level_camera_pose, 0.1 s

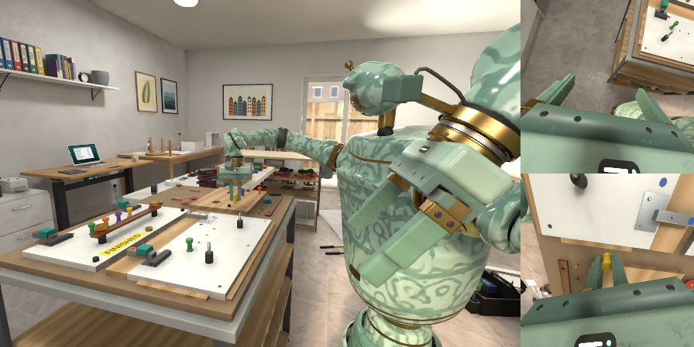R -87 273 906, 1 100 1, -99 1 -10, 16. L 118 122 256, -57 81 14, 26 1 97, 110. Base. Camera 376, 0 20 98, 100 -2 0
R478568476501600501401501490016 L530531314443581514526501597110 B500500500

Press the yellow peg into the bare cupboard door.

R473569464500600500401500490000
